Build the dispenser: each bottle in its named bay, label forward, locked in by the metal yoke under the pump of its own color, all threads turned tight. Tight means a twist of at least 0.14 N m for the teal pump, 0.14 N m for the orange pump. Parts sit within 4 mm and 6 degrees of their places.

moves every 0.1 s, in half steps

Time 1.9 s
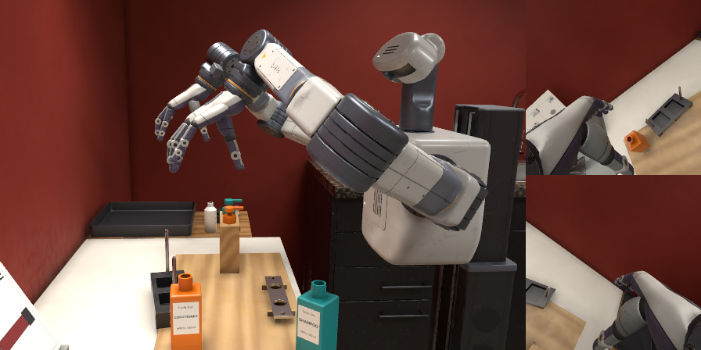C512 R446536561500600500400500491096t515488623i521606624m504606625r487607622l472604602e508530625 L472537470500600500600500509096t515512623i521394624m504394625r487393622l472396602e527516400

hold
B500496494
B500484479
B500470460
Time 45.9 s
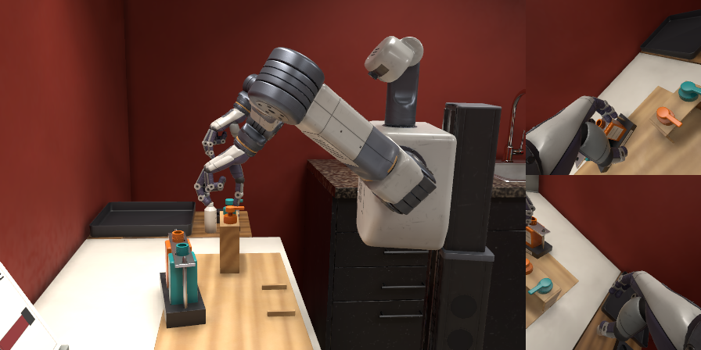C512 R469554610500600499403499475052t515513625i524580626m507580625r490540566l478539559e544537672 L474570533500600498598500483053t515487624i524419626m507419625r490460566l479461560e506500446

R510484578 L517532624502560500500e452514571
R507488550 L515534610502560500500e456522561
R503496522 L508536578502554500500
L503536550502548500500
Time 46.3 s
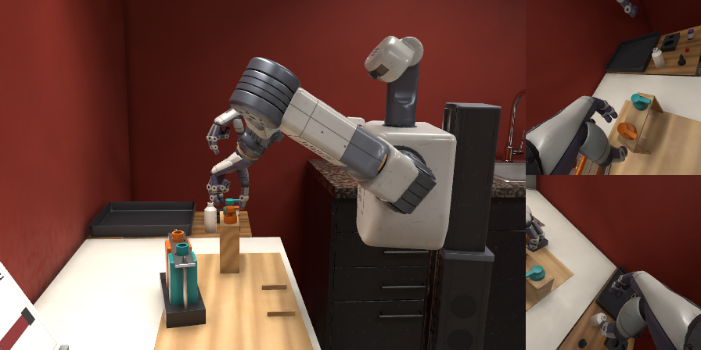C512 R470552619500600499403500474052t515513625i524580626m507580625r490540566l478539559e551538675 L477577552500600499585500447053t515487624i524419626m507419625r490460566l479461560e498504458

L501530522502534500500
L498520506502522500500
R500500500 L498510500500510500500
hold
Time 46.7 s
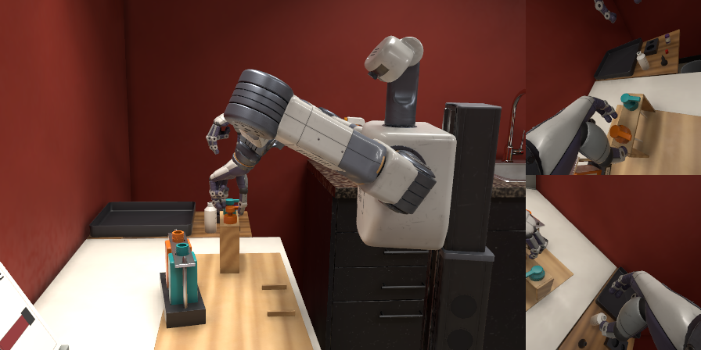C512 R470552618500600500403500475052t515513625i524580626m507580625r490540566l478539559e551538675 L477580553500600499577500436053t515487624i524419626m507419625r490460566l479461560e496508458

hold
hold
R500500500
L498504500t500495500i500505500m500505500
L498510500
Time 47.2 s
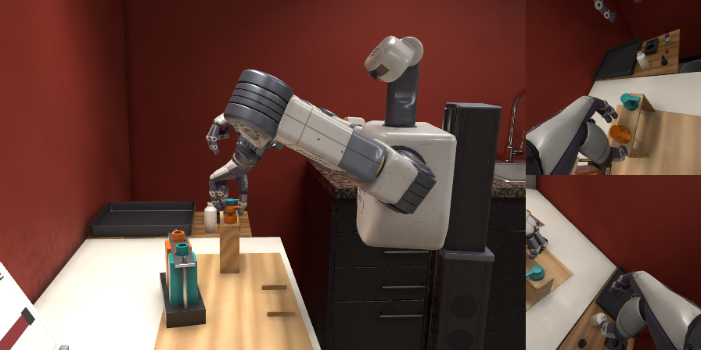C512 R470552619500600500403500475052t515513625i524580626m507580625r490540566l478539559e551538675 L477581553499600499577500436049t515485624i524421626m507421625r490460566l479461560e495509458

L498520500t500495500i500505500m500505500
L500528498t500496500i500506500m500505500
L500530498t500496500i500506500m500505500
L500524500t500496500i500506500m500505500
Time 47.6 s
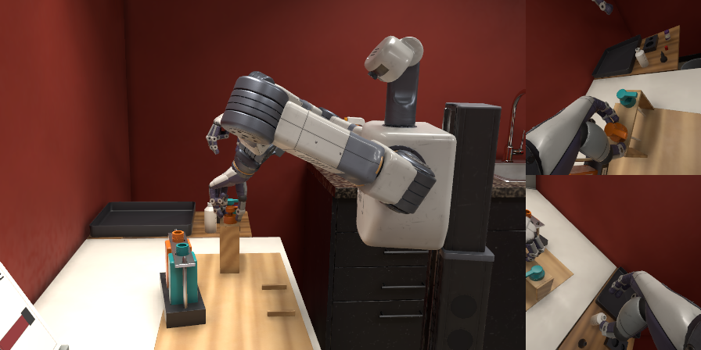C512 R470552619500600500403500475052t515513625i524580626m507580625r490540566l478539559e551538675 L477586553500600499577500436037t515480625i524428626m507428625r490460566l479461560e494511458

L500514500t500496500i500506500m500505500
Lt500496500i500507500m500505500
Lt500496500i500507500m500505500
Lt500499500i500502499m499500500
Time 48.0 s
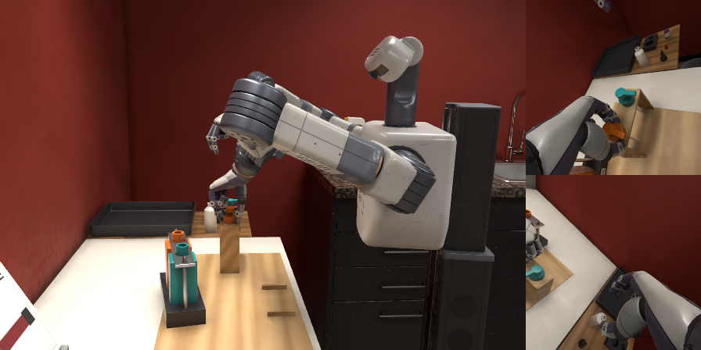C512 R470552619500600500403500475052t515513625i524580626m507580625r490540566l478539559e551538675 L477587553499600499577500436030t515478625i524433626m507432625r490460566l479461560e493512458

Lt500494499i499504499m500502499r500500499l500500499
Lt501488497i499506498m500504498r500500497l500500498
L500494500t501487497i499507498m500505498l501500497e504490500
L500480500r500500497e508486498
L500452502t501487497i499509498m500507498r500500497l501499497e516472494
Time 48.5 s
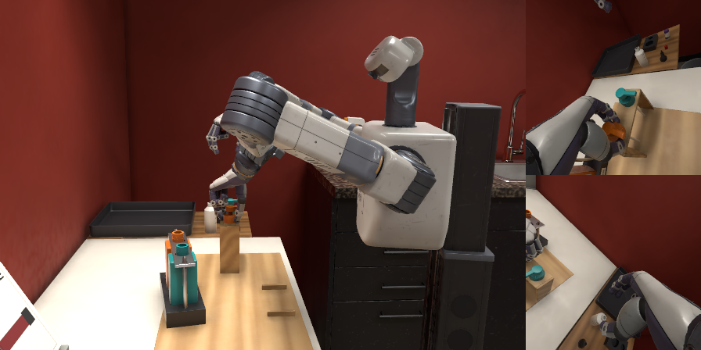C512 R470552619500600500403500475052t515513625i524580626m507580625r490540566l478539559e551538675 L477586553500600499577500436028t515476624i524433626m506432625r490460563l479461557e494511458

L500420502r500500497e526462489
L498390500500496500500r500500497l500500498e534448487
L500370500500494500500t501486497r500500497l500500498e540446487
L496366492502492500500i498508498l500500498e540452483
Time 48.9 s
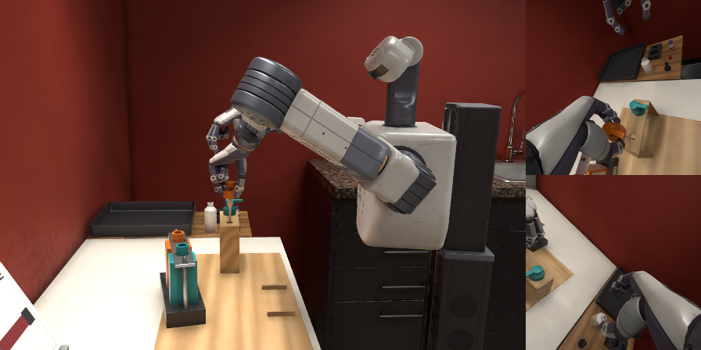C512 R470552619500600500403500475052t515513625i524580626m507580625r490540566l478539559e551538675 L477567553499600499578500438028t515476624i525434626m507433625r490460560l479461554e500502456

L485380478502492500500t502485497r500499497l500499498e537466475
L469406453500492498500l500499498e531486457
L452440423500492498500e526508441
L435466398500492500500e524528423
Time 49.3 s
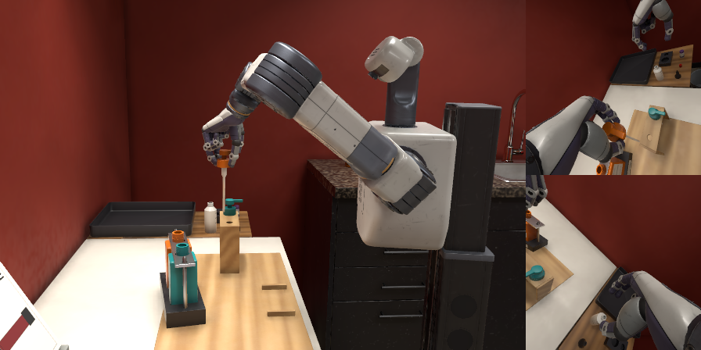C512 R470552619500600500403500475052t515513625i524580626m507580625r490540566l478539559e551538675 L472548546500600500581500442028t515476624i524434626m507433625r490459557l479460552e506499449

L425484382502492500500r499499499l500499499e526540417
L423496380500492500500e526544423
L425500384500490500500e524544433
L435506400500490500500r500498499e521538447
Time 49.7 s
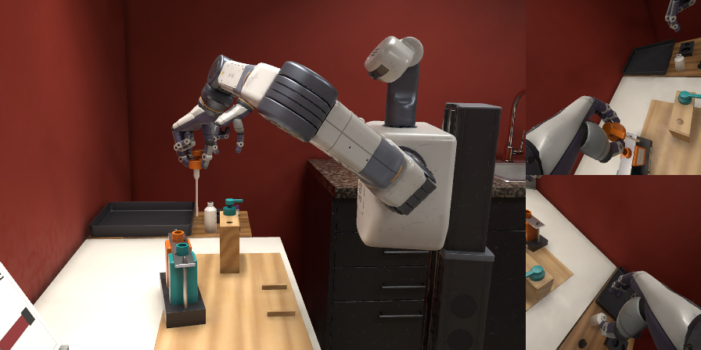C512 R470552618500600500403500475052t515513625i524580626m507580625r490540566l478539559e551538675 L457546523500600501585500447028t515476624i524434626m507433625r490458556l478459551e511507434

L452512423500492500500
L469516451
L485514476500496502500
L494510494
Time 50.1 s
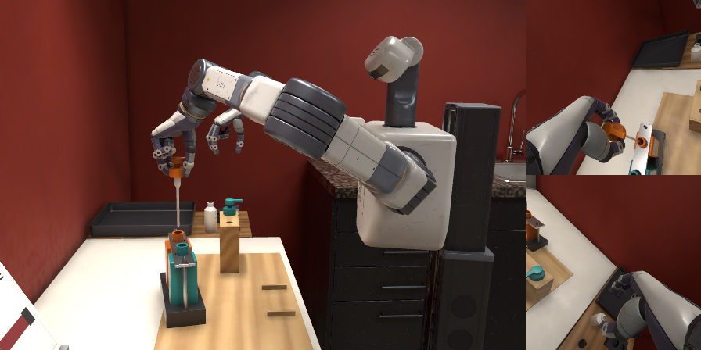C512 R470552618500600500403500475052t515513625i524580626m507580625r490540566l478539559e551538675 L450548512500600501586500450028t515476624i524434626m507433625r490457556l478459551e513512428

hold
hold
hold
L500504500500496500500
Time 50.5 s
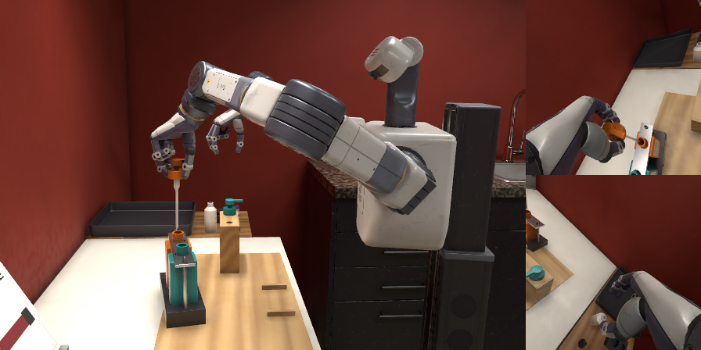C512 R470552619500600500403500475052t515513625i524580626m507580625r490540566l478539559e551538675 L450549512500600501587501451028t515476624i524434626m507433625r490457556l478459551e513512428

L500512502500492498500
L500532502500490496500
L500554504500490496500
L498580502498492496500e490514500
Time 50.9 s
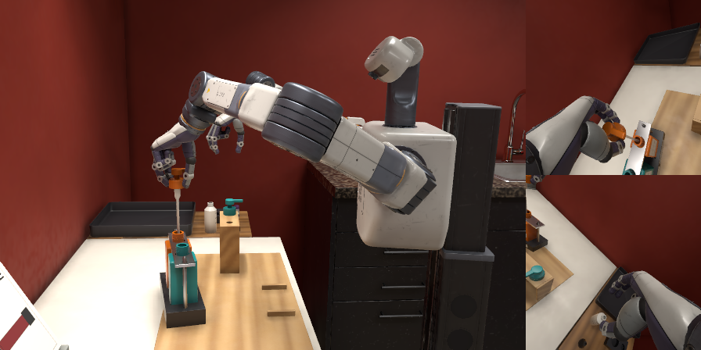C512 R470552619500600500403500475052t515513625i524580626m507580625r490540566l478539559e551538675 L450554512501600501590499456028t515476624i524434626m507433625r490457556l478459551e512513428

L498592502498496496500
L498596502496500492500
L496588504496500490500
L494572502494500490500
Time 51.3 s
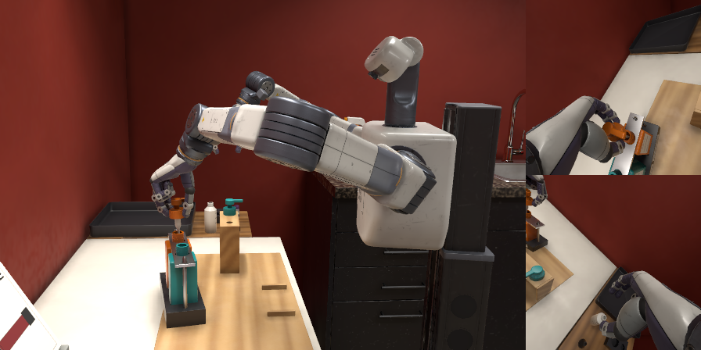C512 R470552619500600500403500475052t515513625i524580626m507580625r490540566l478539559e551538675 L450574513507600498590493457028t515476624i524434626m507433625r490457556l478459551e508517429

L494556502494500492500
L498536502
L500524500e494502506
L504512498500500500500
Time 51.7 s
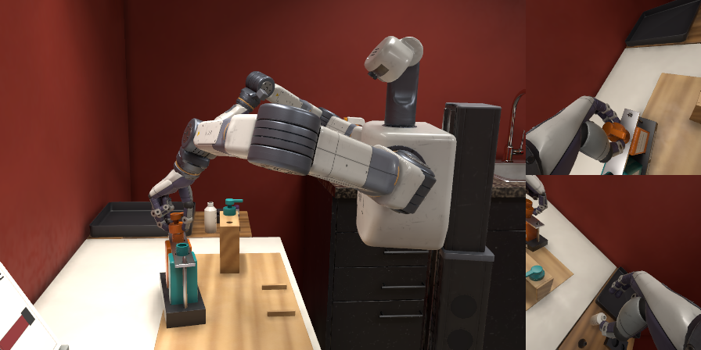C512 R470552619500600500403500475052t515513625i524580626m507580625r490540566l478539559e551538675 L449581513510599496590490457028t515476624i524434626m507433625r490457556l478459551e506520431

L506504498
L506502498
L506502496502500502500
L504504496504500506500
